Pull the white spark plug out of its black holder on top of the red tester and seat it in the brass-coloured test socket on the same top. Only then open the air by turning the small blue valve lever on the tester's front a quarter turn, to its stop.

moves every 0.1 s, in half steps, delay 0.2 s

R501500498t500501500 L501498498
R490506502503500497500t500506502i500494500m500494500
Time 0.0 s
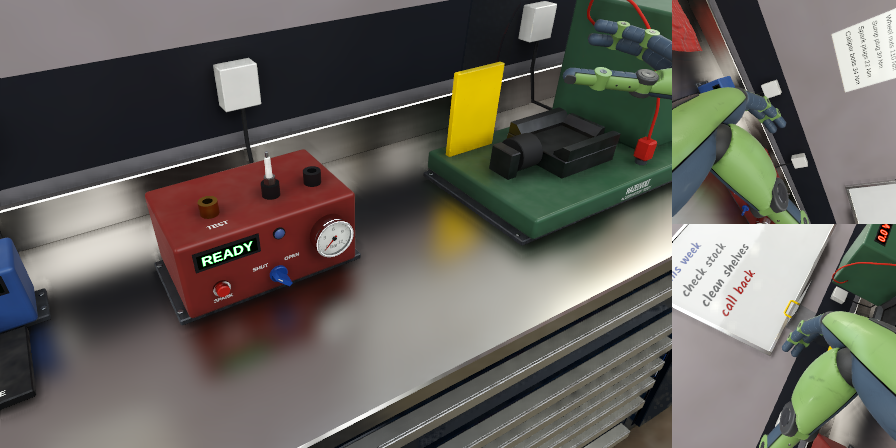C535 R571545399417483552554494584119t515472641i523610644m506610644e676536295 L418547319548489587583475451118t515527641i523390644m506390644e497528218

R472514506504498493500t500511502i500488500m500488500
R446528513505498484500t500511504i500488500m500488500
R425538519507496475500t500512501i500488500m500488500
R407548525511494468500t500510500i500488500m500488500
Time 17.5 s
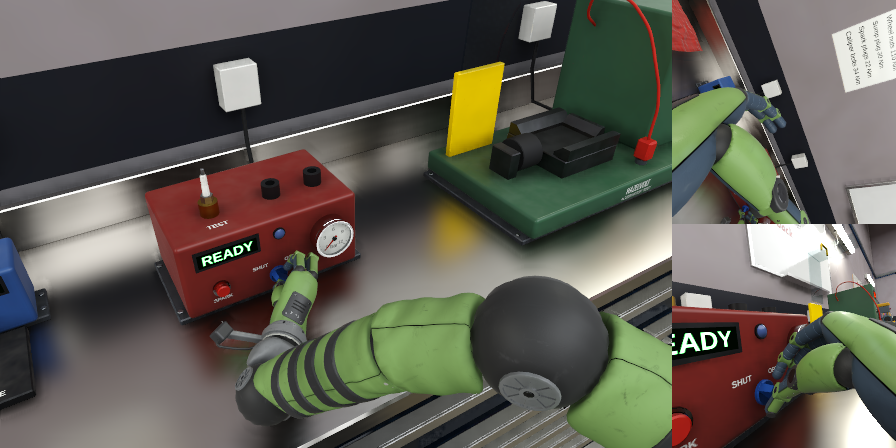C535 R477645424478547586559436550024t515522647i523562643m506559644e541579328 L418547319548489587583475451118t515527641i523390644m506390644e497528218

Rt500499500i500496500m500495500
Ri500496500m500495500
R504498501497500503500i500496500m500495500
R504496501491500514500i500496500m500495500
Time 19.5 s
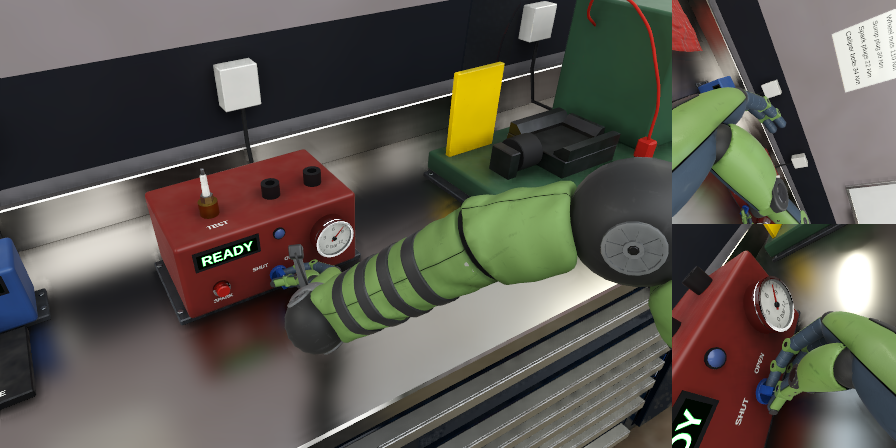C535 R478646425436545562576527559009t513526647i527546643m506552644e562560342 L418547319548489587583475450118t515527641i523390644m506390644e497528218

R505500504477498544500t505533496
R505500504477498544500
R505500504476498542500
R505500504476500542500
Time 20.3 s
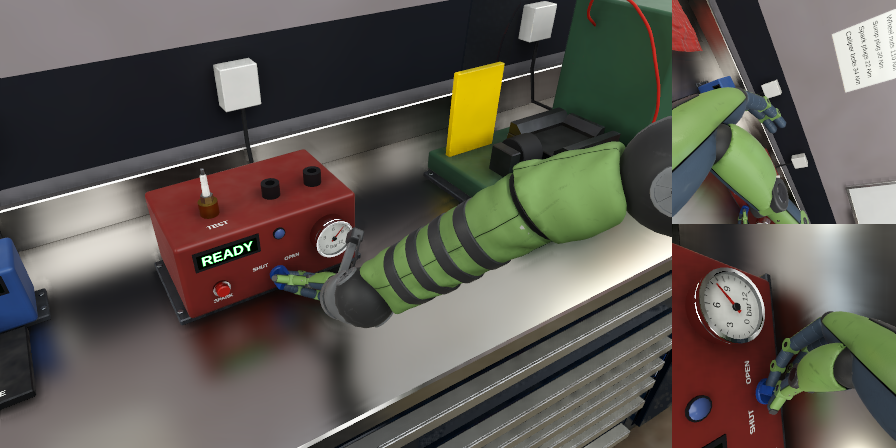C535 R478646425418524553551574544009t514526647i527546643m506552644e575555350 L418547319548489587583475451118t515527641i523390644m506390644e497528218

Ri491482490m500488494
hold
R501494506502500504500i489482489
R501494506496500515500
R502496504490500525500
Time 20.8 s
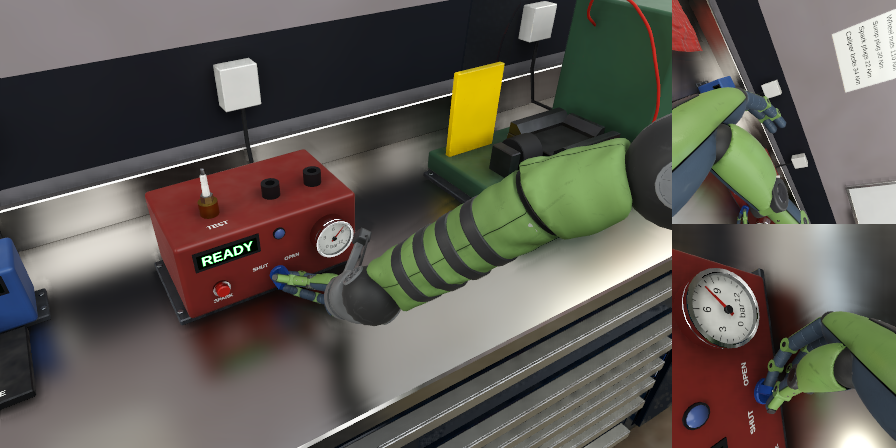C535 R478647424417523551547577542008t516526648i529546643m506551643e576554352 L418547319548489587583475451118t515527641i523390644m506390644e497528218

R502496504488500524500e521504522
hold
Ri489481489m499489495
hold
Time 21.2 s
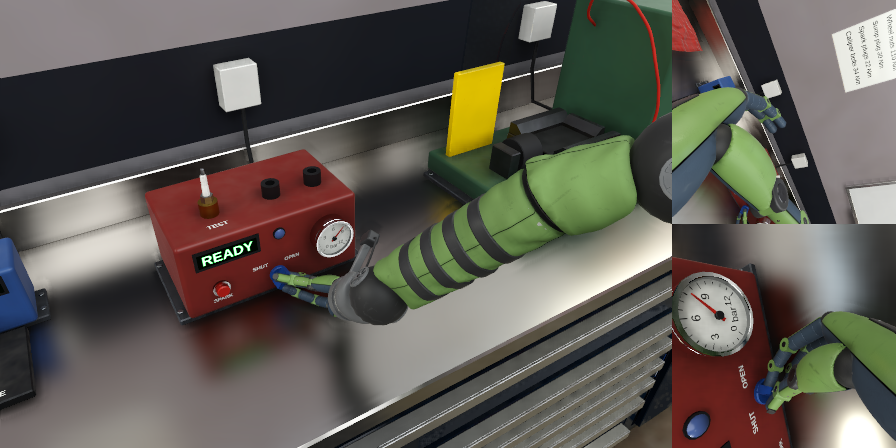C535 R478647424415517550539584537008t516526648i529546643m507551643e579555355 L418547319548489587583475451118t515527641i523390644m506390644e497528218

R500494503503498503500
hold
R500496503t507532495i494480489m499490495
hold
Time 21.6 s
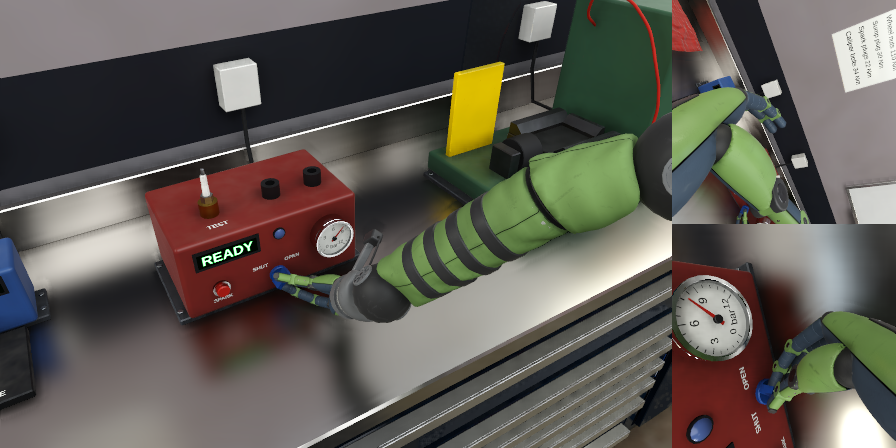C535 R479646425415516550538585536008t514527648i524547643m507551643e580555355 L418547319548489587583475451118t515527641i523390644m506390644e497528218

Rt505524497i495485492m499492496
R500494503505500497500t501509501i497495498m500497499
R499494502506500492500t500500501i499501500m500501500
R499494502506500492500t500499501i500501500
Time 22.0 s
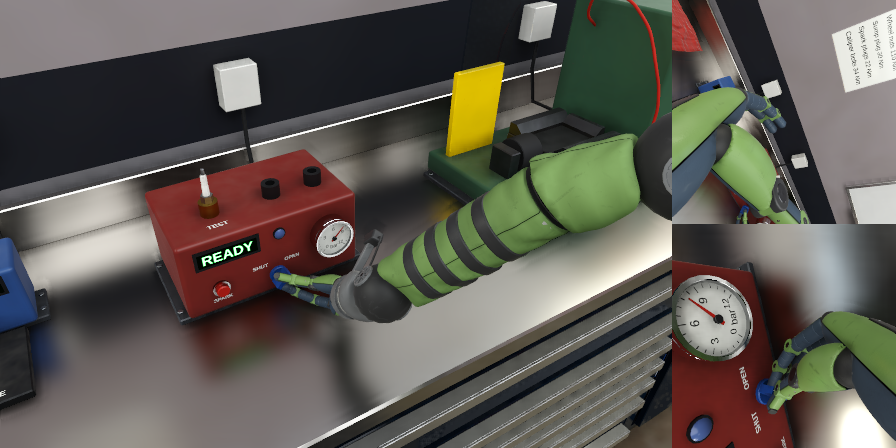C535 R479646425415516550537585537008t515526647i525547643m507551643e580555355 L418547319548489587583475451118t515527641i523390644m506390644e497529218

Rt500498500i500501499m500502500
Rt501498500i500501499m500503500
R500496500t501494500i500507500m500508500
R506496492t501485499i502518500m500514500
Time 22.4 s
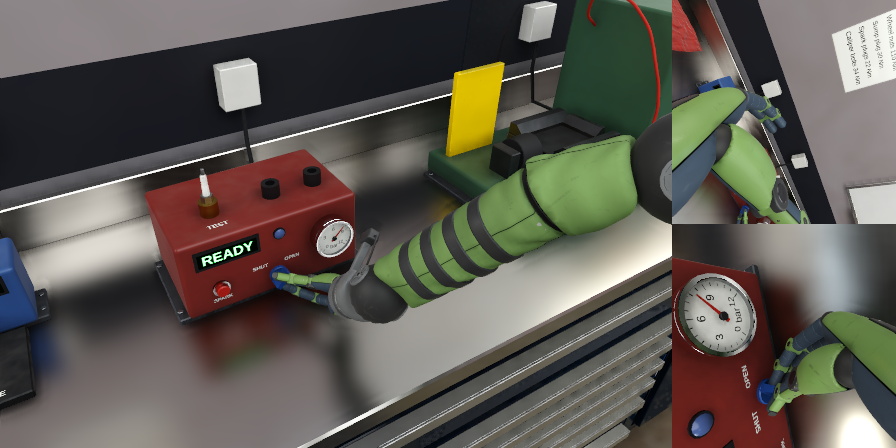C535 R479646425416518551541583539013t514524648i524550643m507553643e578554353 L418547319548489587583475451118t515527641i523390644m506390644e497528218

R514492480t501485499i499521500m500513500
R523488465t500492499i499512500m499510500
R532484451t500500499i498503500m499508500
R541470440t500504500
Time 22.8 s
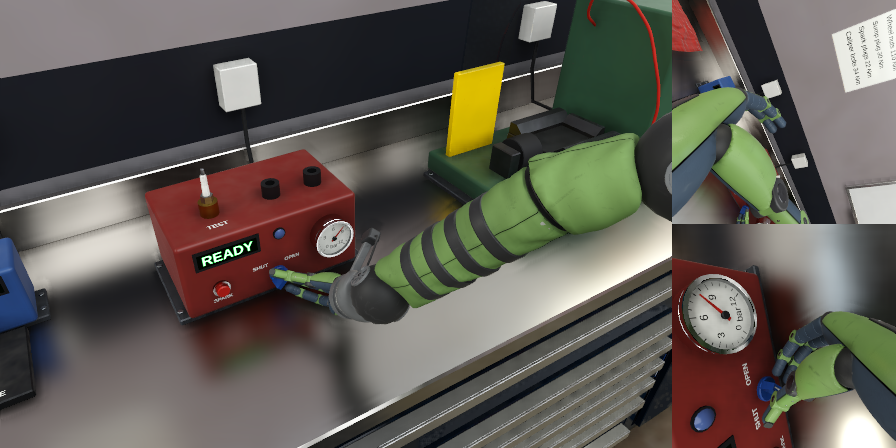C535 R479645423416517551541582539042t515510647i524569643m507565643e579554353 L418547319548489587583475451118t515527641i523390644m506390644e497528218

R546456437m500502501
R548444441m500498500
R546444447
R540450458m500498500
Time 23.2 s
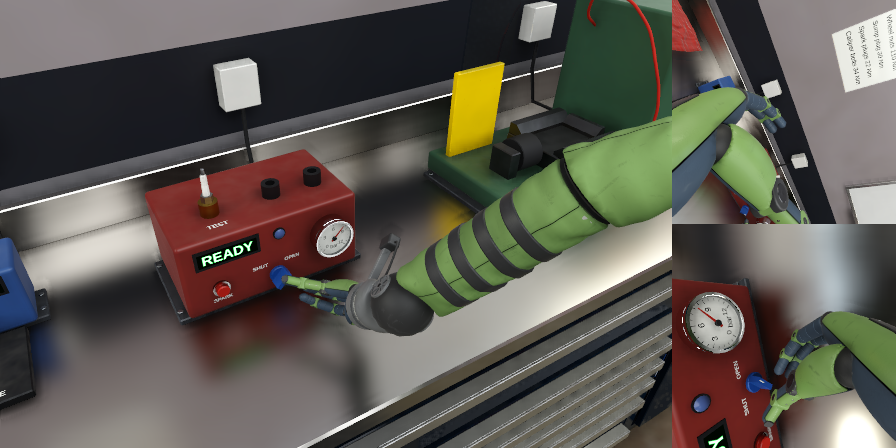C535 R485641415416517551541582540043t515513647i523569643m506571643e585547349 L418547319548489587583475450118t515527641i523390644m506390644e497529218

R531460468
R518474481
R510488490
hold
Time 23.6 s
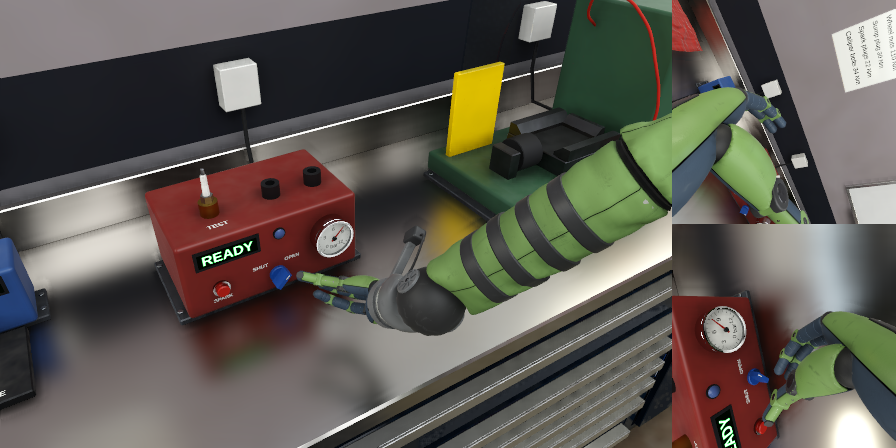C535 R492632406416518551541582540041t515513647i523569643m506569644e593540344 L418547319548489587583475450118t515527641i523390644m506390644e497529218

hold
R503498500
hold
hold
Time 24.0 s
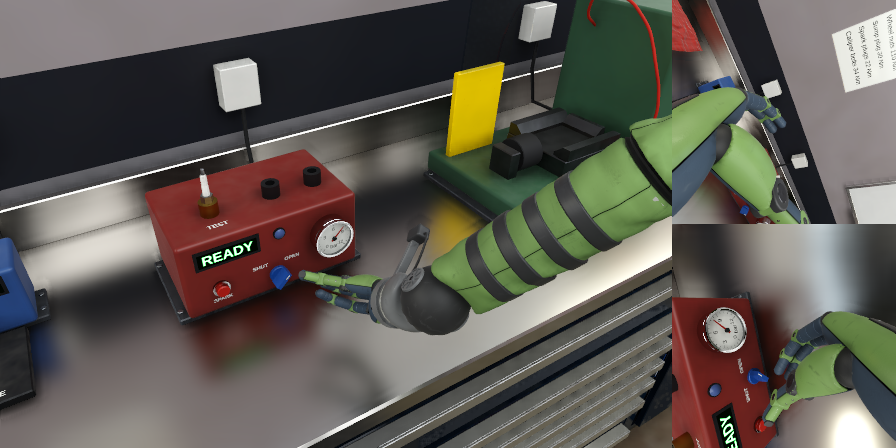C535 R492631406416518551541582539041t515513647i523569643m506569644e595539343 L418547319548489587583475451118t515527641i523390644m506390644e497529218

hold
hold
hold
hold
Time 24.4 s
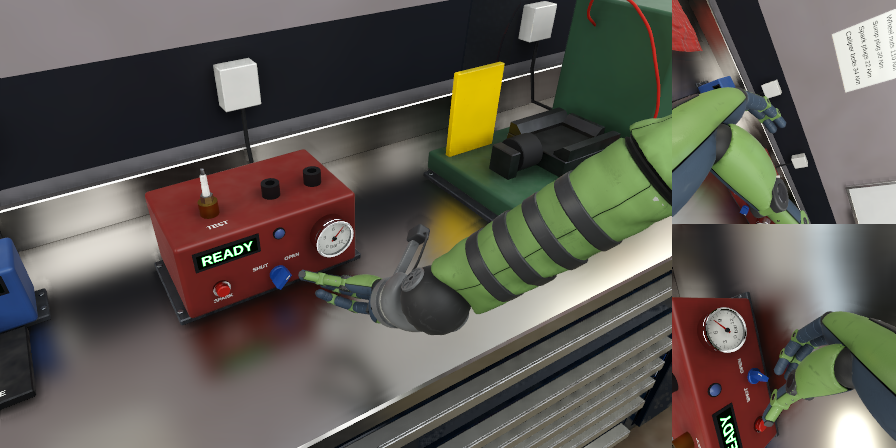C535 R492631406416518551541582539041t515513647i523569643m506569644e595539343 L418547319548489587583475451118t515527641i523390644m506390644e497529218

hold
hold
hold
hold
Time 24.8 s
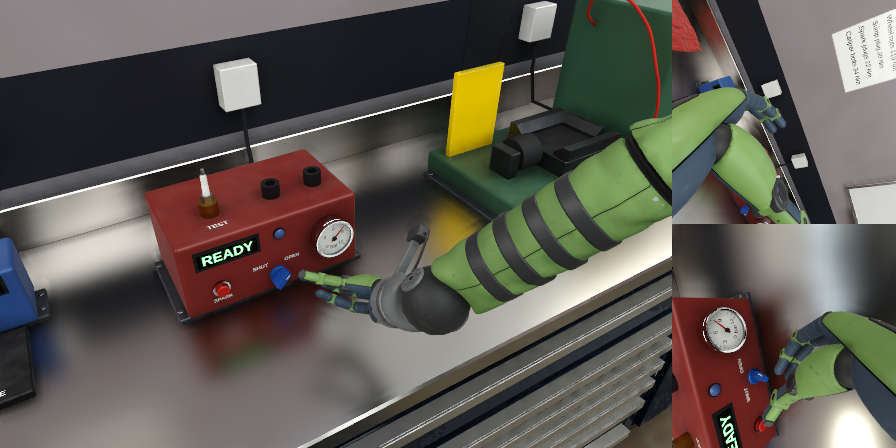C535 R492631406416518551541582539041t515513647i523569643m506569644e595539343 L418547319548489587583475451118t515527641i523390644m506390644e497529218

done
